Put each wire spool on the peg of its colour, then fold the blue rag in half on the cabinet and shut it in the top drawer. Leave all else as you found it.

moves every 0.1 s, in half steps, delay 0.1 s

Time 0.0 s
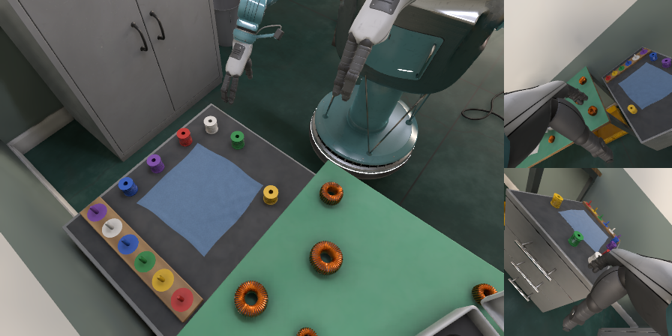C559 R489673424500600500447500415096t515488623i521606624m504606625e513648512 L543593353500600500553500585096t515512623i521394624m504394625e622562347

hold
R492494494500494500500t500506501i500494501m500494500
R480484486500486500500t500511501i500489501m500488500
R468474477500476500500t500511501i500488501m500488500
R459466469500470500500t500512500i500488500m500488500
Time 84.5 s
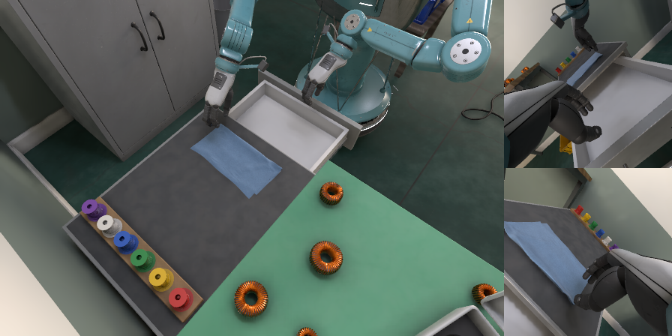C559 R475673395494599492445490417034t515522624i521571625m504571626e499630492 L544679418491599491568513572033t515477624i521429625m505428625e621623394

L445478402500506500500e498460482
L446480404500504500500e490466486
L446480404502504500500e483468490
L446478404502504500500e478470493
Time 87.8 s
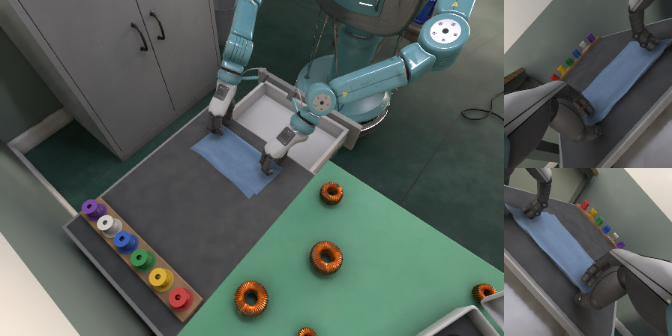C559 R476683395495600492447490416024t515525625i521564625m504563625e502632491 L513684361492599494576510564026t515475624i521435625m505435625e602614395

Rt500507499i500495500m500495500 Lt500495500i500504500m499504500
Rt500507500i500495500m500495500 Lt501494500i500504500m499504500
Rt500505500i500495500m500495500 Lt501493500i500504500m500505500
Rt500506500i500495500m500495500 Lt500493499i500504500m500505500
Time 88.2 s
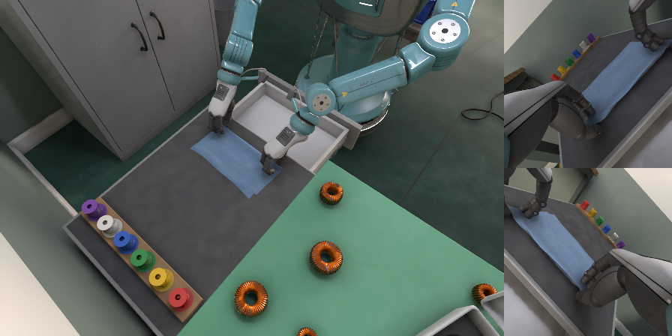C559 R476684395495600492447490416013t515530625i521558625m504557625e502632491 L513684361492599494576510564019t515473625i521440625m504440625e602614395

Rt500507499i500495500m500495500 Lt500493499i500504500m500505500
Rt500508499i500494500m500495500 Lt500493499i500504500m500505500
Rt500507500i500494500m500495500 Lt500495500i500505500m500505500
Rt500506500i500494499m500495500 L500502500t500495500i500505500m500505500
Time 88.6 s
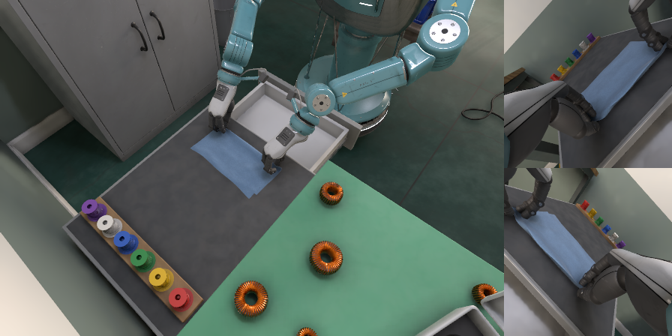C559 R476684395495600492447490416000t515536625i521552626m504551626e502632491 L513684361492599494576510564007t515467624i521444625m504446625e602614395

Rt500506500 Lt500495500i500505500m500505500
Rt500509499i500496499 Lt500494500i500505500m500505500
Rt501508498i499496499 Lt500494500i500505499m500504500
R498504500t501515495i499492497m501495497 Lt500493500
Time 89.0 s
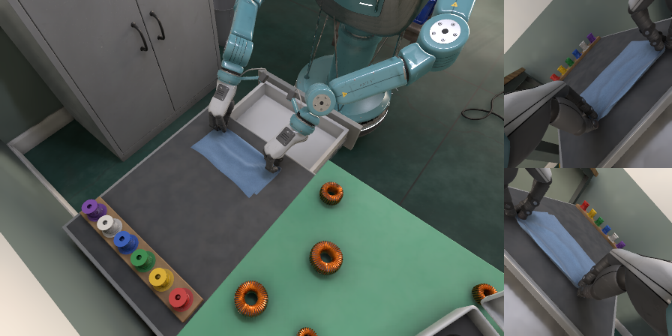C559 R476683395495599491447490416000t515537626i522550626m504549626e502632491 L513684361492599493576510564000t515464625i522449626m504451626e602614395

Rt502520492i498488495m501492496 Lt500491499
Rt502522492i498487495 Lt501491497i499505498m501503498
Lt501486495i498509496m501505497
Rt503521492 Lt502480492i498513494m501507496
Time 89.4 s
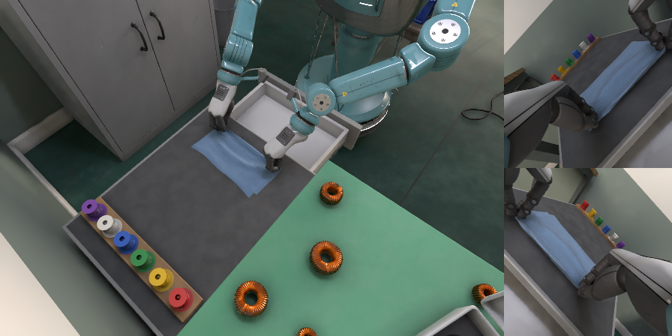C559 R476684395495599491447490416000t514538626i519549625m505548626e502632491 L513684361492599493576510564000t515462626i522450625m504452626e602614395

hold
hold
hold
hold
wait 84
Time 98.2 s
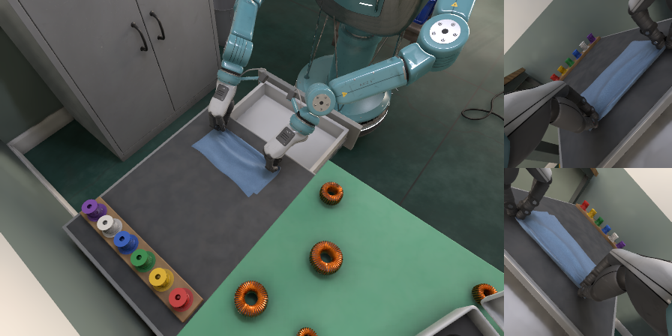C559 R476684395495599492447490416000t514537625i518549625m505547626e502632491 L513684361492599493576510564000t515462625i523453625m505452626e602614395

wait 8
R500488500 L500488500e502486493
R502474501 L500474502
R502468500 L500468502
R504474499 L501474504
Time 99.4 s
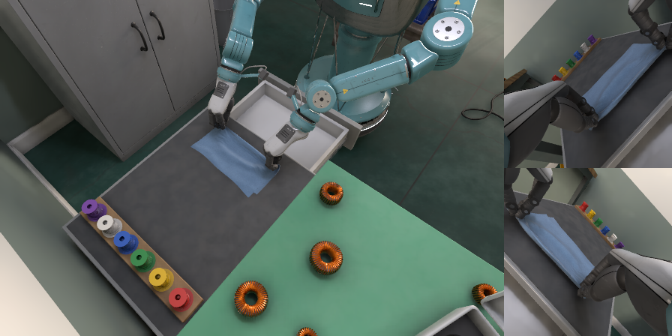C559 R476680395494599492447490416000t514537625i518549625m505546625e501632492 L513680362492599493576510564000t515460625i523455624m505452626e603612394

R502486500 L499486502
L498494500i497508496
hold
hold
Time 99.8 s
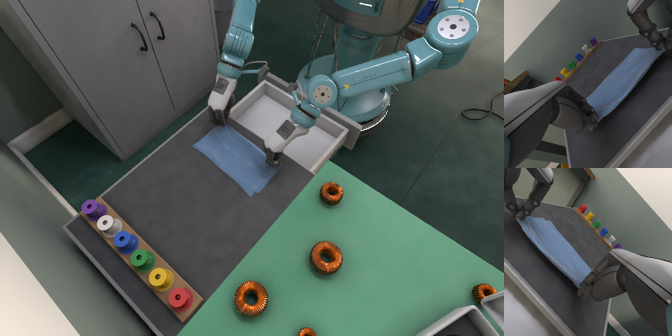C559 R477678395494599492447490416000t514537625i518549625m505546625e500632492 L513678362492599493576510565000t515460625i523454624m504452626e604610393

Li497509496
R500500500
hold
Li499511495
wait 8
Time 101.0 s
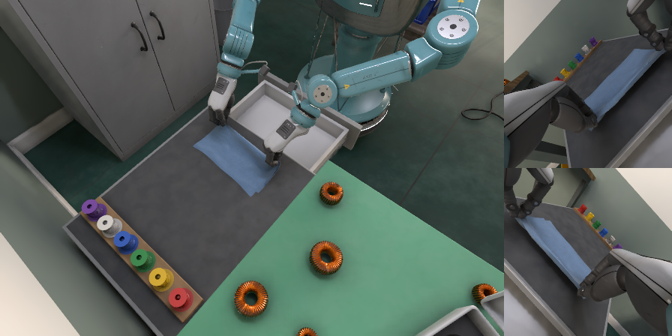C559 R477678395495599492447490416000t515537626i518549625m505546625e500632492 L513678362492599493576510564000t514460625i519452625m504452626e604610393

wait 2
R505480505496500501500 L505480505499500502500
R511458512495500503500 L511458512497500503500
R516436517493500504500 L517436519495500505500
R519426520493502506500e479500524 L520426524494498508500
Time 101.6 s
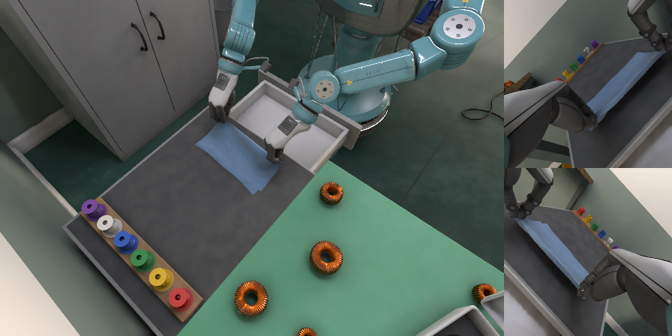C559 R478673396493599489447488416000t515537626i518549625m505546625e499633494 L513673363491599492576512564000t514460625i519452625m504452626e607609391

R519420520493502506500e480496519 L522420523494498508500
R519422520493500504500 L522422521495498505500
R516442515495500503500 L516442517497500503500
R511462510 L509462512497500503500e517480492
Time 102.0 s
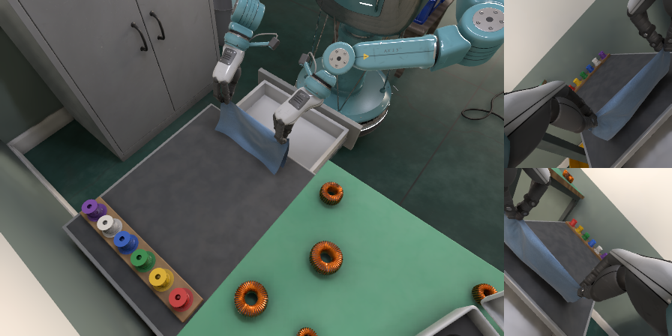C559 R481657400490598484447481418000t515537626i518549625m505546625e495633499 L518657368486598488574519564000t514460625i519452625m504452626e616603388

R505480505 L506482507
hold
L500500500
hold
